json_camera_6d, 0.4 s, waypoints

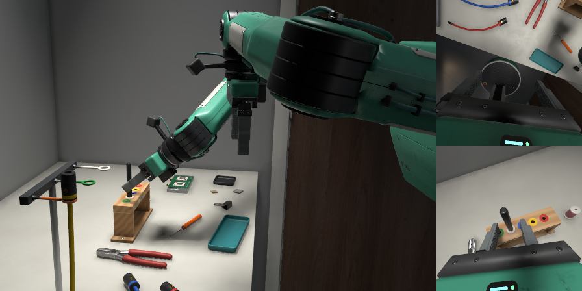R -215 95 1188, -75 56 36, 27 -24 93, 44. L 42 -10 920, -2 97 25, -7 -26 96, 110. Camera 1329, 2 -97 -26
{"right": {"position": [-0.215, 0.095, 1.188], "rotation": [-0.605, -0.795, -0.032, 0.268, -0.242, 0.932], "gripper": 0.044}, "left": {"position": [0.042, -0.010, 0.920], "rotation": [-0.997, -0.003, -0.072, -0.069, -0.255, 0.964], "gripper": 0.110}}

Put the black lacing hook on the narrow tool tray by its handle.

{"right": {"position": [-0.214, 0.096, 1.188], "rotation": [-0.600, -0.799, -0.036, 0.268, -0.243, 0.932], "gripper": 0.004}, "left": {"position": [0.042, -0.010, 0.920], "rotation": [-0.997, -0.004, -0.072, -0.069, -0.256, 0.964], "gripper": 0.110}}
